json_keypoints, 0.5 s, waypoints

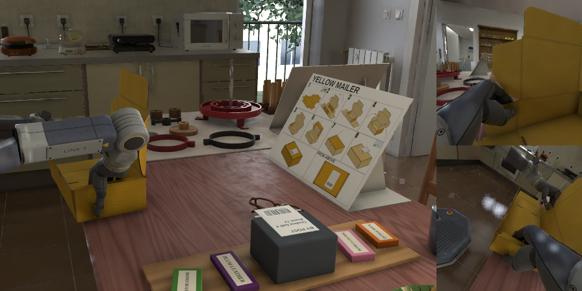R 493 -68 774, -18 -5 -98, -8 100 -4, 12, tips 15 41 123, 21 68 125, 4 68 124, -13 70 121, -28 68 110. L 579 208 813, 43 -69 -59, -87 -14 -47, 0, tips 17 -40 124, 20 -55 126, 4 -50 123, -12 -49 122, -27 -50 109. Base. Camera 391 -1042 1219, 36 89 -30, 93 -37 1
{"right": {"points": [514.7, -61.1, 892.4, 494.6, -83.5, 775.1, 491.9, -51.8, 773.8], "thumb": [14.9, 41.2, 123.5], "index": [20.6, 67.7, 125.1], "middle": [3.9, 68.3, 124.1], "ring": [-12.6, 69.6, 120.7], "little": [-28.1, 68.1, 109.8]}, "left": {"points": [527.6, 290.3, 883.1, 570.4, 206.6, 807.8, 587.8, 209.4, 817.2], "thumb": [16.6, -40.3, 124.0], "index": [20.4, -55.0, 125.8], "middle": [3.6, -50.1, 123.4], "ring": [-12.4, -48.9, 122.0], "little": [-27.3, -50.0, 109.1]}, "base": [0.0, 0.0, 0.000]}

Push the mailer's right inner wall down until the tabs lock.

{"right": {"points": [490.4, -44.5, 887.4, 492.5, -75.4, 770.9, 490.8, -55.2, 767.4], "thumb": [16.4, 48.0, 120.8], "index": [20.6, 65.2, 124.1], "middle": [3.9, 65.8, 124.2], "ring": [-12.6, 69.4, 121.6], "little": [-27.7, 67.0, 109.7]}, "left": {"points": [527.1, 293.7, 881.2, 570.8, 210.5, 805.9, 588.3, 213.5, 815.4], "thumb": [11.4, -63.4, 112.9], "index": [19.0, -31.5, 114.1], "middle": [4.6, -43.3, 119.0], "ring": [-12.4, -48.7, 121.9], "little": [-27.5, -50.7, 109.0]}, "base": [0.1, 0.0, 0.000]}
